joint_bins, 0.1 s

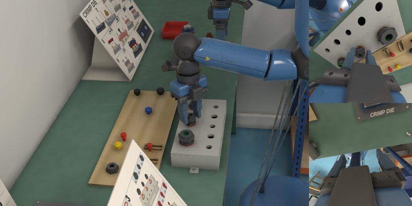R joints -14 -16 130 0 -114 14, 315 -158 130, 0 0 -100, 0 -100 0, 94. L joints 3 -10 114 0 -105 131, 372 228 73, 0 0 -100, 73 68 0, 36. Torso joints 810. Base. Camera 181 1307 857, 22 -80 -55, -97 -21 -8

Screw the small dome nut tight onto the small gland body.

128 128 128 128 128 128 255 128 128 128 128 128 125 1 128 128 128 128
